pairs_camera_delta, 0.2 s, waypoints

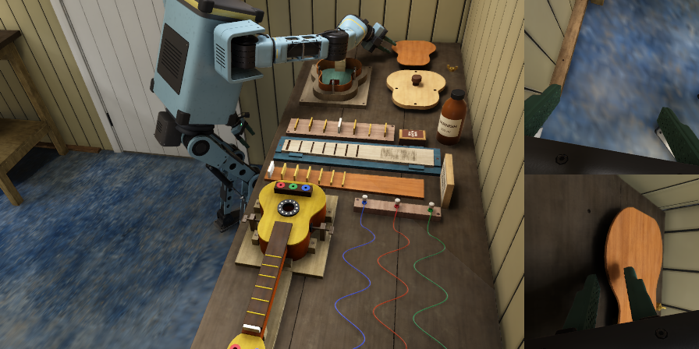R 565 -561 1901, 86 30 42, 50 -70 -51, 29. L -69 -198 2436, 60 67 44, -23 67 -70, 110. Base. Camera 1825, -10 -74 -66

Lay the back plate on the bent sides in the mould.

R: position x=+16 y=+3 z=+6 rotation rx=+0.0 ry=+0.0 rz=-0.1 | L: position x=+0 y=+0 z=+0 | base forward=+0 left=+0 turn_left=+0.0
